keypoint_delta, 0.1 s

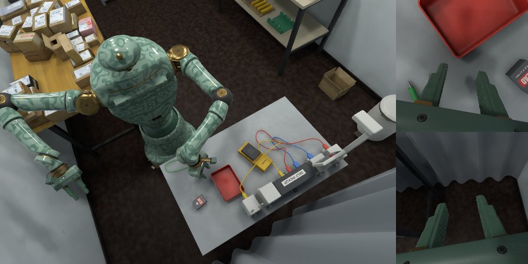R -622 926 170, 43 67 -61, -82 0 -58, 40. L -75 1020 280, 28 95 -11, -35 -1 -94, 40. Base. Camera 1104, -10 90 43, 99 11 0

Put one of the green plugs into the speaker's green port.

R500500500 L444508512540491511516490517
